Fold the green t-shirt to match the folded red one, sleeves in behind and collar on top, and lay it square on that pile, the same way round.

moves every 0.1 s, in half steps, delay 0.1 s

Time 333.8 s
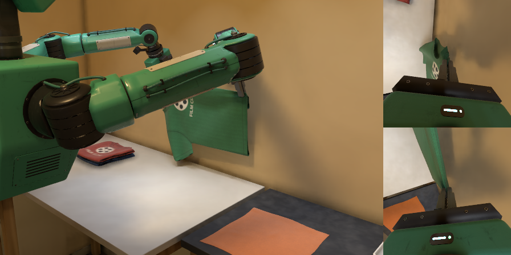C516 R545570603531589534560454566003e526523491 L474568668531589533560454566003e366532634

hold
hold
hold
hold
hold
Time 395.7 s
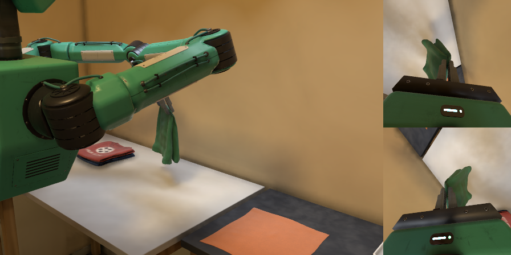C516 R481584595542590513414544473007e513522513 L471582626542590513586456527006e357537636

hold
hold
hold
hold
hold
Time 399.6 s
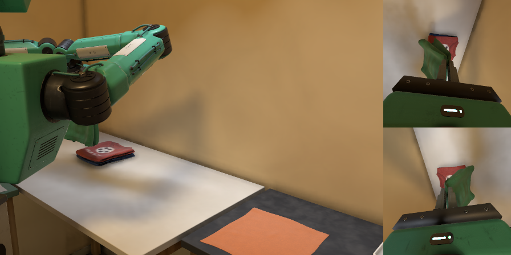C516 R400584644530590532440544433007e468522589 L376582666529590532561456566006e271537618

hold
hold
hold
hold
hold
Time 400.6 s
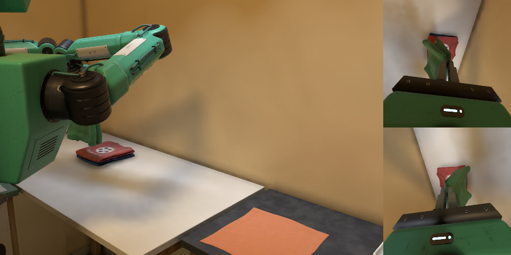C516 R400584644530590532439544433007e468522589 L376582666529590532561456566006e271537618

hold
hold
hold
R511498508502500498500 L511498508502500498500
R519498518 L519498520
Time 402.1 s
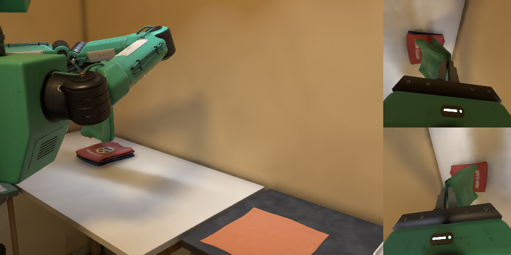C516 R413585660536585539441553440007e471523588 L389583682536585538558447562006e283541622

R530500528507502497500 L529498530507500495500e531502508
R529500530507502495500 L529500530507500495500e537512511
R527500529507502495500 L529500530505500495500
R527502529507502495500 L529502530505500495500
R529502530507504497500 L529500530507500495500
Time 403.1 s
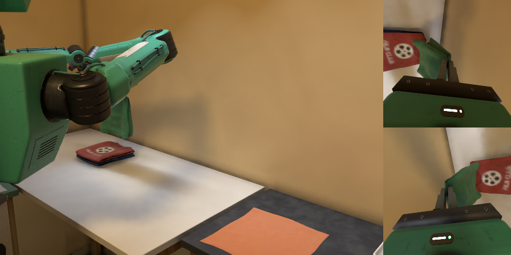C516 R428587676543578546441562449007e472525588 L404585699543578545553437557005e299545626

R529502530509504497500 L529502532507500495500
R531504530509504497500 L529504530507500493500
R529506530509504497500 L529506530507500493500e540510501
R526508527507504497500 L526506527505500495500e542512501
R522508522507504497500 L522504524505500497500e539516499
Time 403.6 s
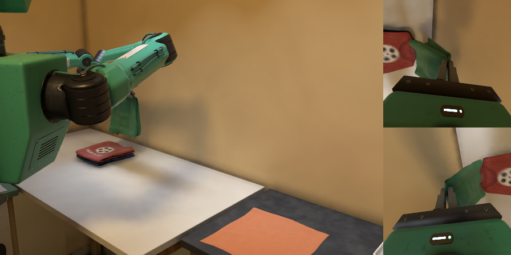C516 R436589685547573549441567455007e472528589 L412586708547573549550432553005e309548627

R519506520507502497500 L519510520505500497500e533516498
R516512515 L516512515505500497500
R516512513502500498500 L514512513
R512520510502500498500 L510520510502500498500
R511526508502500498500 L509524508503500496500
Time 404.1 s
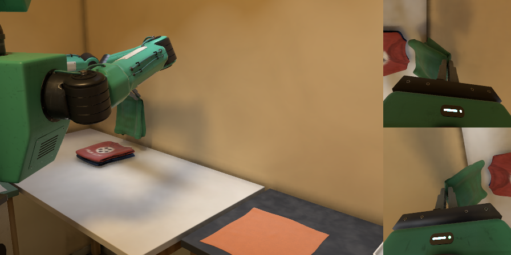C516 R441592690549571551442570458007e471531590 L417590713548571551549430552005e316551626

R509530508502500498500 L507528507
R507530507502500498500 L507532505502500498500
R504532503 L506532503
R502528500 L502526500
R499522496 L497522495
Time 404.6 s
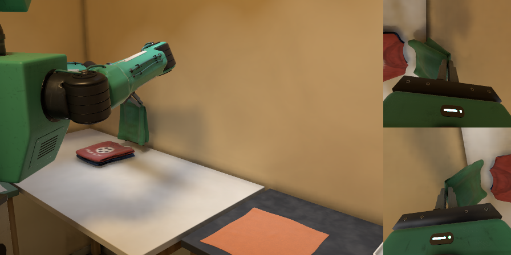C516 R442601692549570552442571459007e470535591 L419598715549570552548429551005e320556626

R494520491 L494520491
R488518486 L486516485
R485514483 L483514481
R483510479 L481510478
R482506476500500498500 L481508478
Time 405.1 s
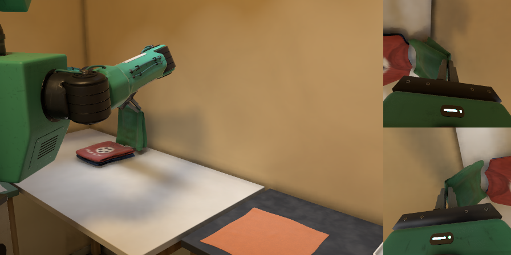C516 R440606690549570552442571459007e470538592 L417604712549570552548428550005e316559626

R480504474 L478506474e469496501
R477502471499498496500 L475504471502500498500e465498502
R475502469499496496500 L473500469
R473502469499496496500 L475500469
R477506471499498496500 L475504471500500498500
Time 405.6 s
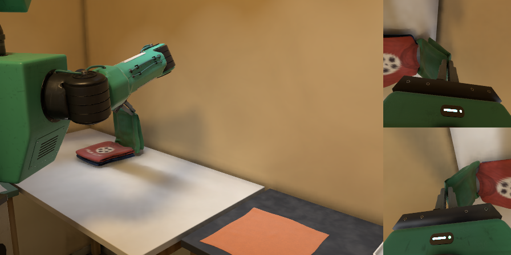C516 R434607683550569553445572458007e470537592 L410605706550569553548427550005e306558626

R478506474499498496500 L478506474
R480508474498498498500 L478508474
R480510476498498498500 L480510476502500498500
R482512476498498498500 L482512476
R483514479499498496500 L484514477
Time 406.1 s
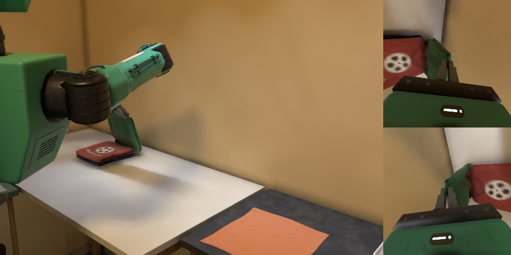C516 R429610677551568553448573456007e468537592 L405608700551568553547426549005e296559625

R483516479 L483514479
R483516481498498498500 L483514481
R485516481498496498500 L485516481
R489514484 L487516483502500498500
R494508489 L492510488
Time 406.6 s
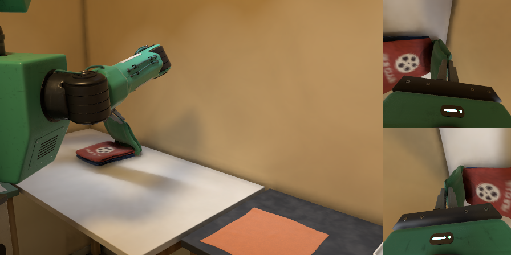C516 R424614673551567554451574454007e466538593 L401612695551568554547426549005e290562624

hold
R501498496
hold
L501496496500500500500
hold
hold
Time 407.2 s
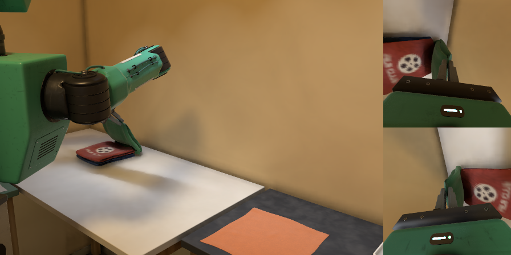C516 R424615672551567554451574453007e466539594 L400613694551567554546426548005e289563623

R498496498 L500498498
hold
R500498498
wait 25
R495500493500500498500 L497500493
R492502488 L492502490
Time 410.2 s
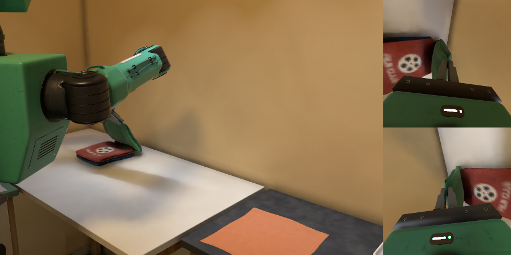C516 R423615672551567554451574454007e466539594 L400613694551567554546426548005e289563623

R488504486500498498500 L486504485e490500498
R486504485500498498500 L487504483502500498500e488498498
R485506483500498498500 L487506481e485506495
R485508481500498498500 L485506481
R483512479501498496500 L481510480500500498500
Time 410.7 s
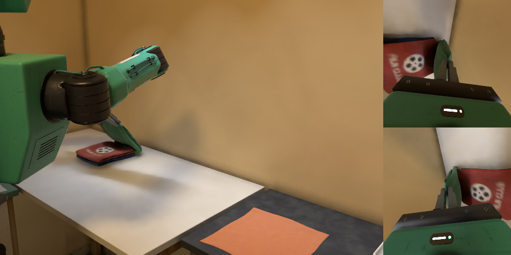C516 R420616669551566554453575453007e464539594 L397615691551566554546425548005e285563622

R481512478 L481512478
R481514478500500498500 L482514476502500498500
R480514476500500498500 L482514476502500498500
R480516476 L480516476502500498500
R482518476502500498500 L480518476502500498500
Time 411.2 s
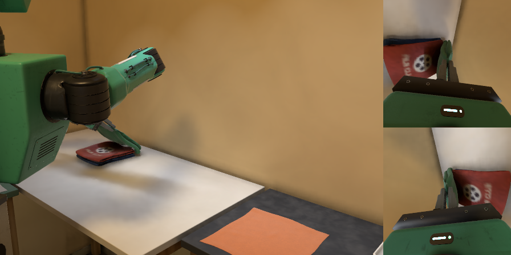C516 R415620664552565555455576453007e461541595 L392618686552565555545424547005e278566620

R482522476502500498500 L480522474503500496500
R480522474503500496500e481524507 L480522476
R480526474e485528505 L480526474
R480528476 L480526476502500498500
R481526478502500498500 L482528476
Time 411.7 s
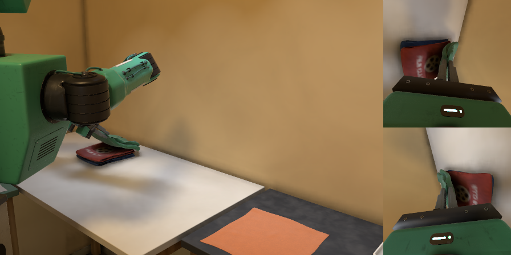C516 R410627658553563556457578454007e457546597 L386624681553563556544423546005e272571616

R482528476 L481528478502500498500
R485526479502500498500 L483524479502500498500
R487526481 L485526479502500498500
R487526481502500498500 L487526481502500498500
R489524484 L489524484
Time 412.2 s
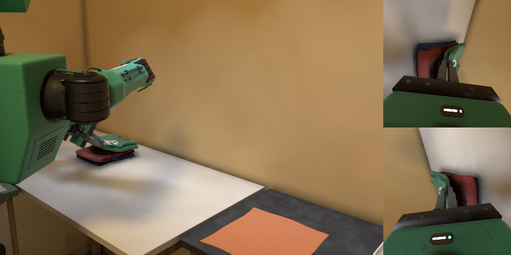C516 R405634653554562557458579455007e452551598 L381632676554562557543421545005e266577612

R490522486 L491522484502500498500
R490522486500500498500 L490520486
R492520488 L492518488
R495514491 L495514491
R499512494 L497512493
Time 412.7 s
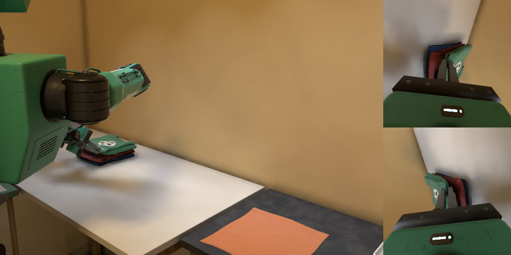C516 R402640650555560558459580456007e448556599 L378638672555561558542420544005e264582609

R499512494 L499510496
R499510494 L499508496
R499506496 L499506496
R499504496 L499506496
L499504496
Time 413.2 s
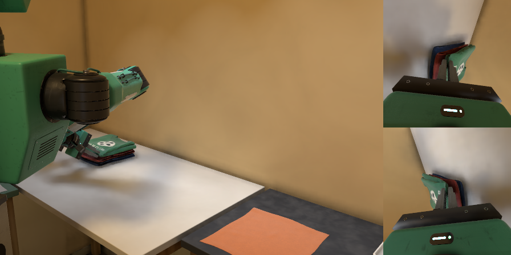C516 R401643649555560558459580456007e447558599 L378641672555561558542420544005e263584608

R500500498
hold
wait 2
R498500498 L498500498
R495500495500500500515 L494502497500500500517
hold
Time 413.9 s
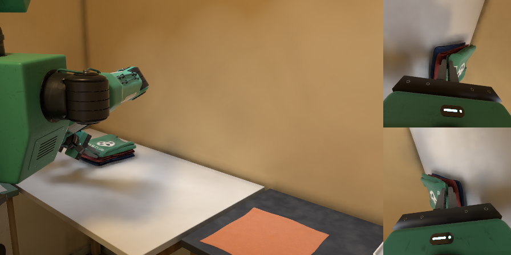C516 R401644649555560558459580456007e446558599 L377642671555560558542420544005e263584608

hold
hold
R500498498 L503496496
R494494489 L494492489
R485490481502500500504 L485488479500500500504
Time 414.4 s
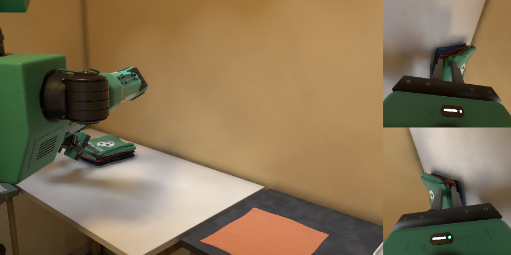C516 R400644648555560558459580456022e446558599 L376642671555560558542420544022e262584607

R478482474 L479482472
R475476469500500500508e494496501 L475476469500500500507
R481472472495500503500 L480472476497500504500
R491470482493500505508 L486470485495500505509
R496466487493500507500 L492464490493502507500e496456511
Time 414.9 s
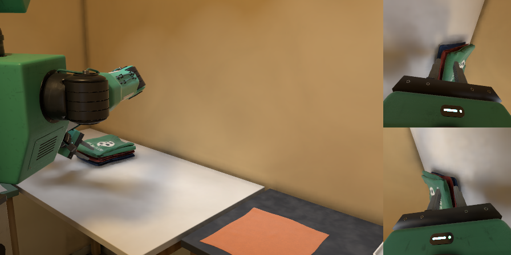C516 R395640642554561557458579455034e444557599 L371638665554561557542421545033e256582604

R497464485492500509509 L492462490490500508509e498450514
R496456487492500509500 L493456493490500508500
R498454489490500508509 L495454495490500508509
R501452492490500508500 L496452499490500510500
R503448494490500510508 L498448502490500510508
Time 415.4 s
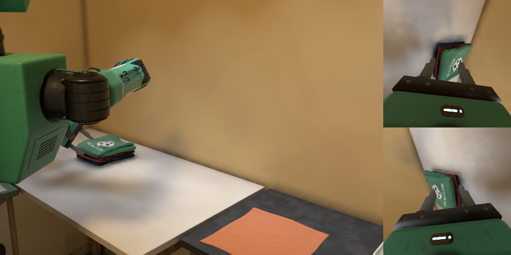C516 R394630640550569553453572450060e449550599 L369628664550569552547428550060e254570607

R505450495490500510500e530480493 L500448500490500508500
R507448497490500508507 L500446500490500508507
R507450497490500508500 L502448502490500508500
R506450499493502507505 L501450504492500509505
R507456497493502507500 L501454504493500507500
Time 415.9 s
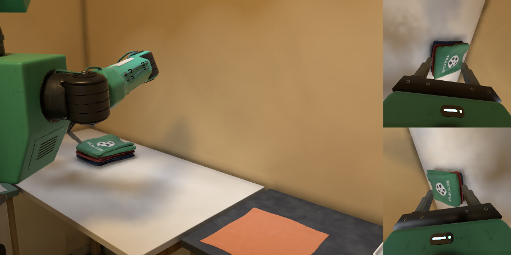C516 R395617639544577546447563443075e457543597 L368615664544577546553437556075e256560610

R504460499495500505500 L501460504495500505500
R504474499497500504500 L502474500495500503500
R503490496498500502500
hold
hold
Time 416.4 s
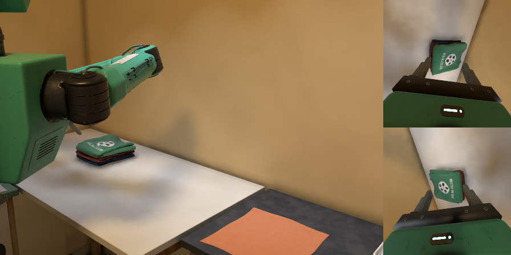C516 R395609639541581542444559441080e460539595 L368607665541581542556441559080e258555611

hold
hold
L502498498
hold
hold
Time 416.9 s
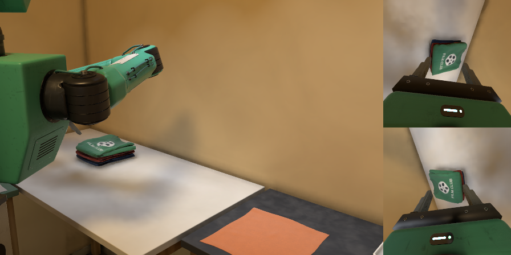C516 R395609639541581542444559441080e460539595 L368607665541581542556441559080e258555611

hold
hold
hold
hold
hold
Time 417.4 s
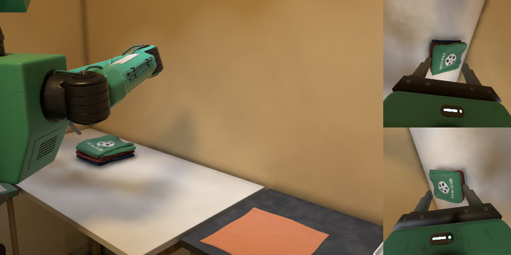C516 R395609639541581542444559441080e460539595 L368607666541581542556441559080e258555611

done
